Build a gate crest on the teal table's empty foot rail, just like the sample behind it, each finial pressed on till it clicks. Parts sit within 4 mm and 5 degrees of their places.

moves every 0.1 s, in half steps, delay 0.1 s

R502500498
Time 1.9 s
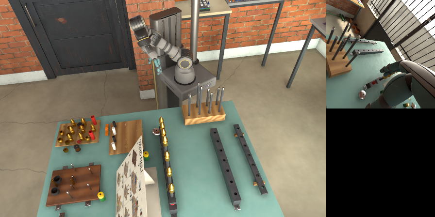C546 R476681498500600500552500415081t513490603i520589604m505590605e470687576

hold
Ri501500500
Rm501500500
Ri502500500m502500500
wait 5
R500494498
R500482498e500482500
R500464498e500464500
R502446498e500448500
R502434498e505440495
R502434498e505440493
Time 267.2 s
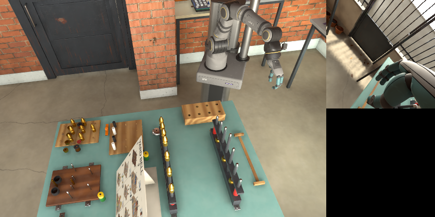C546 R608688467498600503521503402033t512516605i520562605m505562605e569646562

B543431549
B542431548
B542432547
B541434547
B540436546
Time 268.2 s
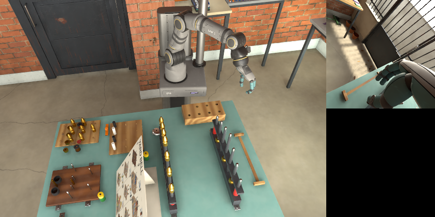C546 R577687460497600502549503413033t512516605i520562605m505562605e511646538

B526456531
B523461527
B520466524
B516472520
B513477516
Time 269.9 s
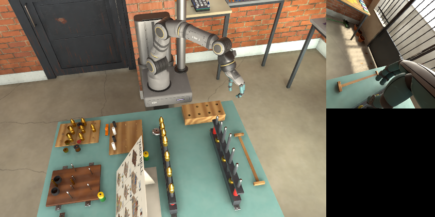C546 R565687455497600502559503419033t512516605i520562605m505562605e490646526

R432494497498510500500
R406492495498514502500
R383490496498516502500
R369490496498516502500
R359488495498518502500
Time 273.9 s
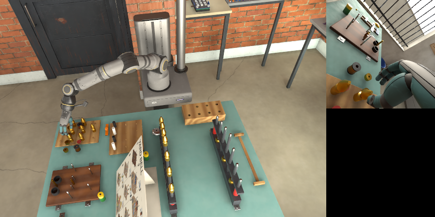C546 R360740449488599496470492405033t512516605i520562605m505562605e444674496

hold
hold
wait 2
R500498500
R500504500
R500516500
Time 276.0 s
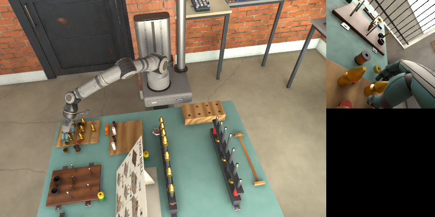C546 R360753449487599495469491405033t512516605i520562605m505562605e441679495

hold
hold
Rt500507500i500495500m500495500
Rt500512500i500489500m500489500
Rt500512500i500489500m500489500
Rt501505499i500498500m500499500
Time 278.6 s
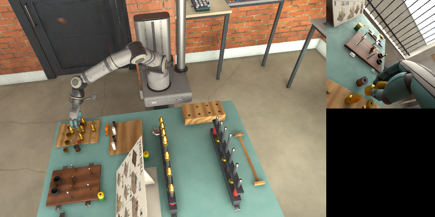C546 R381729451487599492484490402007t513530604i520549605m506551605e459658503

R636458513502474498500e574436577
R636458513502472498500e564440592
R636456513500472500500e549444614
R634456512500472500500
R634456512500474498500
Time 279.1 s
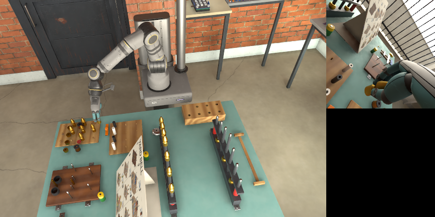C546 R410720454488599490503490401007t513530604i520549605m506551605e472645524

R634458512500474498500
R634456512500472498500
R634454512500472500500
R632454512500472500500
R634454512500474500500
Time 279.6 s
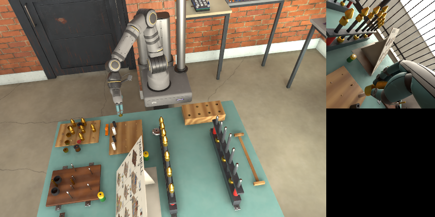C546 R438711456491599488522490403007t513530604i520549605m506551605e467644553

R634456512500474500500
R634456510500474500500
R632456510500472500500
R632456510500472500500
R632460510500472498500
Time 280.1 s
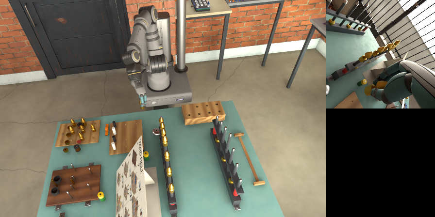C546 R465701459492599485540490409007t513530604i520549605m506551605e469647565

R634466506500474498500
R633476500500474498500
R634488494500474500500
R633502486500472500500
R634516480500472498500
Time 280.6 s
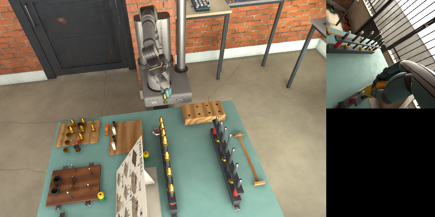C546 R493697459495599484557490418007t513530604i520549605m506551605e469646564

R633524476500472498500
R633530472500474498500
R633530472498474500500
R633532470498474498500t500508498m499494497
R631532472498472498500
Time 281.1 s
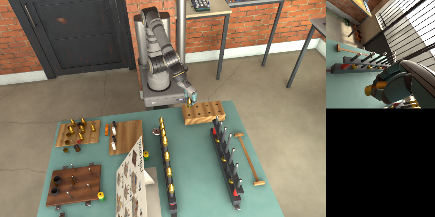C546 R522703454498599484571490431007t513530604i520549605m506551605e473643549

R629532471498474498500
R619530474498476500500
R602526476498480500500
R579518481500484500500
R555512485500488498500t500507498i499497499m500495498
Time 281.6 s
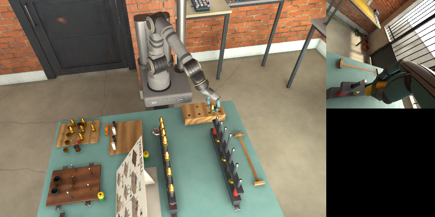C546 R546709449501599483582490444007t513530604i520548605m505551605e482643533

R531506492
R513504496t500506498m500496498
hold
hold
Rt500508498m500495498
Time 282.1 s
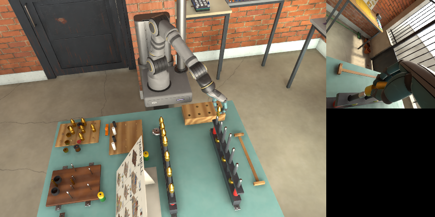C546 R550710448502599483584489446007t513530604i519548605m505551605e484644530

Ri500496498
Rt501509497
hold
R496498497
hold
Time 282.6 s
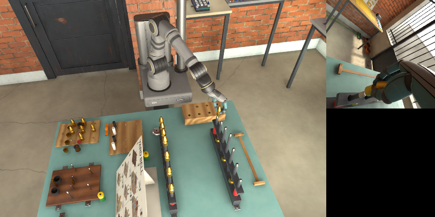C546 R550710448502599483584489446007t513530604i520548605m505551605e484644530

hold
hold
R496504501500500502500t500510497i499495499m499493497
R494510501499500504500t501514495i498493498m499491496
R494516503t501515495
R496520501t501513495
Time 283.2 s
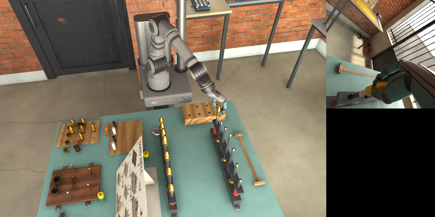C546 R549710449501599483584490446006t513531604i520548605m505551605e484644530

R498524500t501511496i499494498m500493497
R498530498t500509497i499495498m501494497
R500536498t500508497
R500540500t500508498m500495498
R500536500i499496499
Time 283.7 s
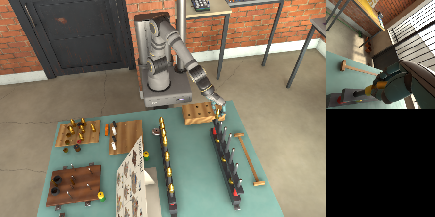C546 R549716448500598482584490446006t513530604i520548605m505551604e485644529

R498540502t501514495i499494498m500493498
Rt502513495i499495498m500493498
Rt501507498i499497499m500496500
R500530500t501504499i499498499m500496500
R500522500
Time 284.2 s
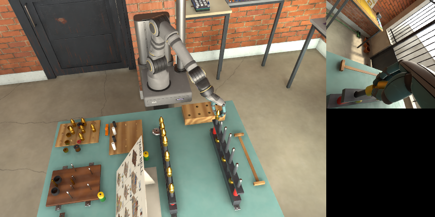C546 R549716449502598481583488446006t512531603i520549605m505552604e485644529

R500506500
R498490500
R498482500
R498478498t501506498
R498480498t500508498
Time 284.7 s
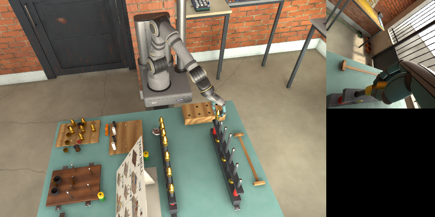C546 R549715449500599483584491446007t513530604i520549605m505551605e484644530

Rt500509497i500497499m500496498
Rt500510497i499496499m500495498
Ri499495499m500494498
Rt500511496
Rt500512496i499494498m500493497
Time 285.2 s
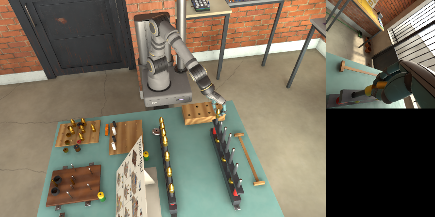C546 R549713449500599483584491446006t513531604i520549605m505551605e484644530

R498504500t501513496
R498508500t500512496i499495498
R498514500t500509497i499496499m500494498
R498514500t500507498i499497499m500495498
R498510500t499505498i500498499m500496498
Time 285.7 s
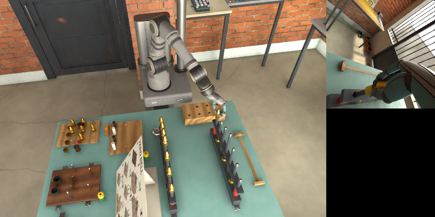C546 R549715449500599483584490446007t513531604i520549605m505551605e485644529

Rt499503499i500499500m500497499
Rt499502499
Rt500504499
Rm500497498
Rt500503499m500498499
Rt500501500i500499500m500499500
Rt500499500i500501500m500501500
Rt500498500i500502500m500501500
Rt500498500i500503500m500502500
Rt500497500i500503500m500503500
Rt500494500i500507500m500506500
Rt500489500i500511500m500509500
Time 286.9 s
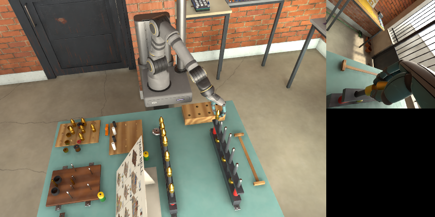C546 R549716449500599483584491446014t513527604i520552605m505555606e485644529

Rm500506500
hold
hold
hold
R498498500
R498486500
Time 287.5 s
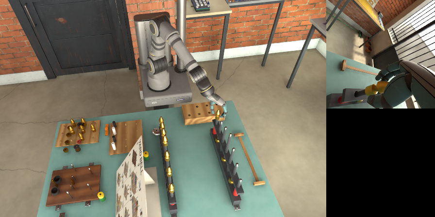C546 R549716449500599483584491446033t512517604i520562605m505562606e485644529

R498466500
R496436499
R492412499
R478414501500504500500
R460432500500508500500
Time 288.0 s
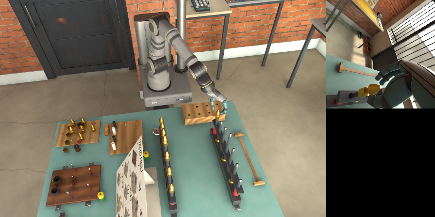C546 R549705449500599483584490446033t512517604i520562605m505562606e482643533

R431462503500512500500
R407484503500516500500
R384498506500520500500
R372502508502524500500
R363504509502526500500
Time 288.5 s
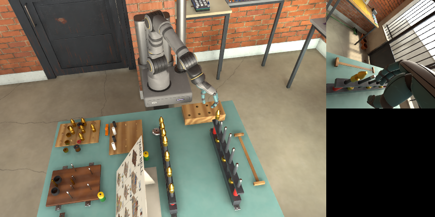C546 R532699450499598482578490438033t512517604i520562605m505562606e476642543

R359504509502526500500
R359504509500526500500
R360504507500526500500
R360504507502526500500
R358504507502526500500
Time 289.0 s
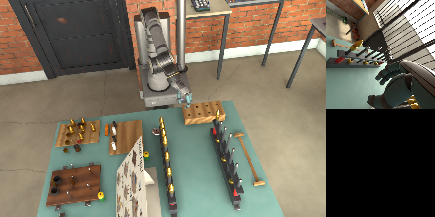C546 R503700452496599483564490424033t512517604i520562605m505562606e470644554

R359504509502526500500
R359504509500526500500
R359504509502526500500
R360506507502526500500
R360510505502526500500
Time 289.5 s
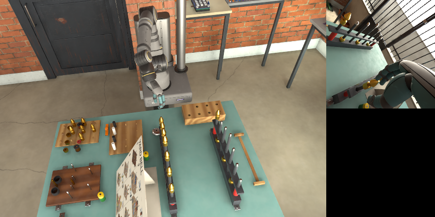C546 R474700454494599485549490414033t512517604i520562605m505562606e469645559

R362516507500526500500
R364524507500526500500
R366532508500526500500
R368540506502524502500
R370548506502524502500
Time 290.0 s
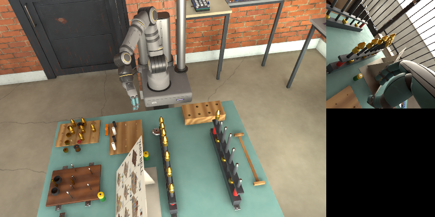C546 R445705456492599487532490406033t512517604i520562605m505562606e468644555

R370552506502524500500
R372554506502524500500
R370554506500524500500
R368552506500524502500e528514338
R368550506500526502500e509532336
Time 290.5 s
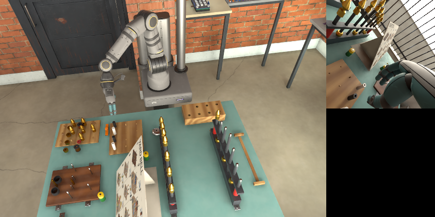C546 R418716458491599489516491402033t512517604i520562605m505562606e471643531

R368552506500526502500e475548357
R370554506500524500500
R370556508500524500500
R370554508500524500500
R370554508500524500500
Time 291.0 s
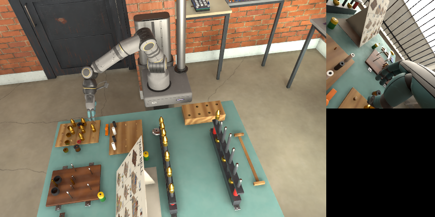C546 R391726460489599491499491400033t512517604i520562605m505562606e462655506

R374552507500524500500
R380550506500524500500
R394544506500522500500e429568476
R411536504500518502500
R435524503500512502500
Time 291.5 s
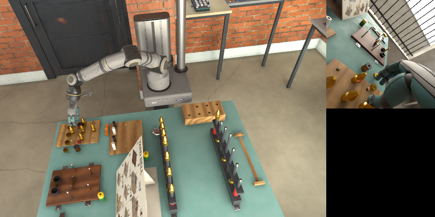C546 R365737462489599494483492402033t512517604i520562605m505562606e445669499

R458514500498508502500
R478506501
R492502499
hold
hold
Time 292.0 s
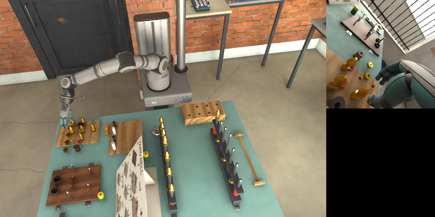C546 R358740462488599493478491403033t512517604i520562605m505562606e441673499

hold
hold
R502500498
R504498499
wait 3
R500500500
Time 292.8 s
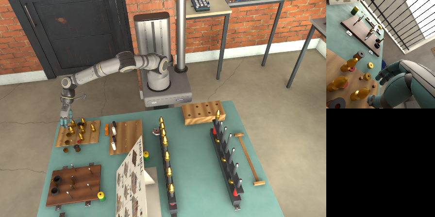C546 R358740462488599493478491403033t512517604i520562605m505562606e441673499

hold
R500506500
R500516500
R500538500502500500500
R500560498
R500568498
R500560498
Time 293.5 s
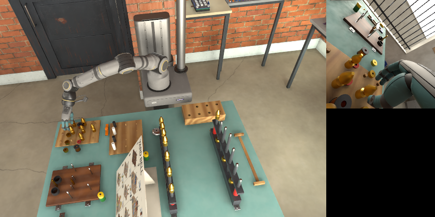C546 R358748462488599494478492403033t512517604i520562605m505562606e439676498

R500540500500502502500
hold
hold
R502500500500500500500
hold
R500500500
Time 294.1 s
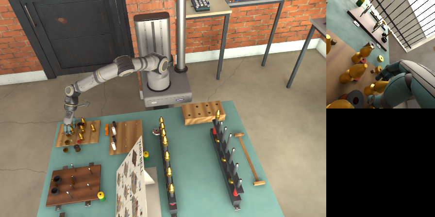C546 R358753462487599494478491403033t512517604i520562605m505562606e439678498

Rt500506500i500494500m500494500
Rt500511500i500488500m500488500
Rt500503500i500498500m500498500
Rt501507499i499496499m500497499
Rt500502500i500495499m500496499
Rt500503500i500495500
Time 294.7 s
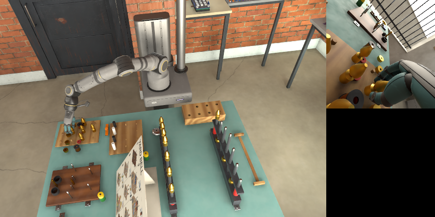C546 R358753462487599494478491403017t513525604i520555605m505555605e438678498

Rt500502500i500496500m500496500
Rt500501500i499500500m501500500
Rt500505499i499498499m500498499
Rt501509498i499496499m500496499
R500490498t501510497i500495499m499495498
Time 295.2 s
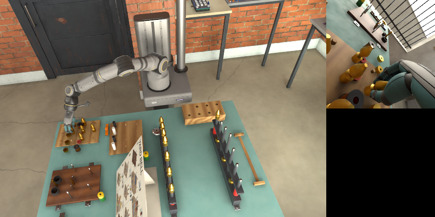C546 R358753462487599494478491403010t513528604i519550605m506550605e438678498

R500476498
R502448498i499494498m500495498e514482500
R504418499
R516404498500498500500
R531410494500494500500
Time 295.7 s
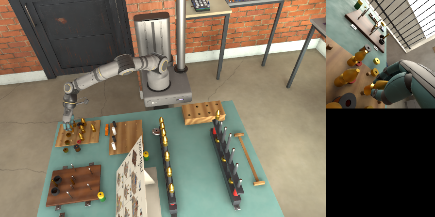C546 R358744462487599494478491403007t513529604i520549605m506549605e442673498

R555428494500492500500
R580446489500488500500
R603452486500484500500e577438515
R620454482500480500500e586436524
R630452482500478500500
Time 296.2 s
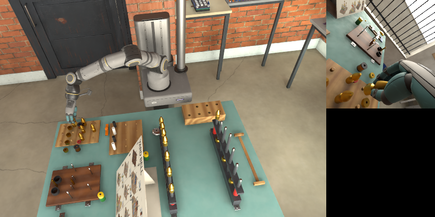C546 R372731460487599493485491402007t513529604i520549605m506549605e455661502

R634452480500478498500
R636450480500478498500
R636450480500478498500
R636450480500478500500e558446603
R636450482500478500500
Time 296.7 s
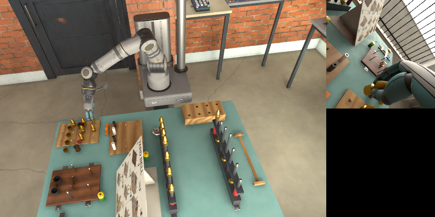C546 R400720456488599490500490400007t513529604i520549605m506549605e471647517

R634452482502480498500
R634454482500478498500e455480665
R632452480500478498500e448498642
R632448478498478502500
R632444480500480502500
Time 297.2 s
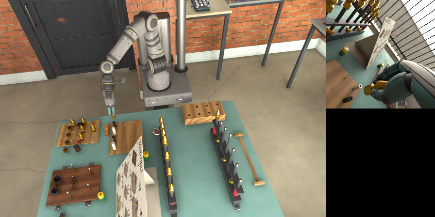C546 R428711452490599489516490402007t513529604i520549605m506549605e466643547

R634448480500480500500
R634450482500478500500
R634450480500478500500
R634450480500478500500
R634450480500478498500
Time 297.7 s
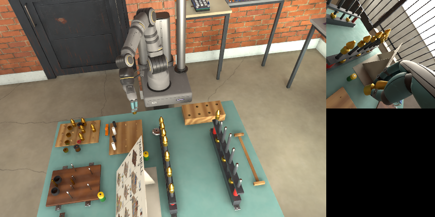C546 R456700448491599487530490405007t513529604i520549605m506549605e467644554

R634454480500478498500
R634460480500478498500
R634470480498478500500
R634482480498480500500
R636498480498478500500
